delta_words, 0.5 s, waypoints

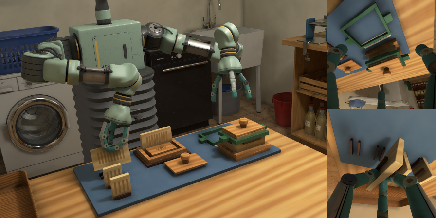R -215 511 1045, -32 91 -26, 28 -18 -94, 6, tips 0 -15 147, 5 7 144, -6 7 143. L 226 446 1282, 1 91 -40, 89 17 41, 140, tips 0 78 147, 67 -39 147, -68 -39 147. Base. Camera 622, -3 35 94, 100 8 0

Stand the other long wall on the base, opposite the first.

R right 50 up 20 away 30 tipnear 16 cw 41 tipright 31 open 3t500525486i481485484m517486486 L right 0 tipaway 0 close 1t500500500i500500500m501500499 B500500500
